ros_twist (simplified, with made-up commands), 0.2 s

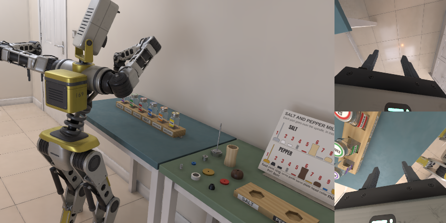R 379 55 163, 0 0 -100, -90 -43 0, 63. L 215 594 163, 0 0 -100, -74 67 0, 63. Base. Camera -984 -1035 644, 83 45 -32, 50 -86 10

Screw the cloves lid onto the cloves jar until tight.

finished: true
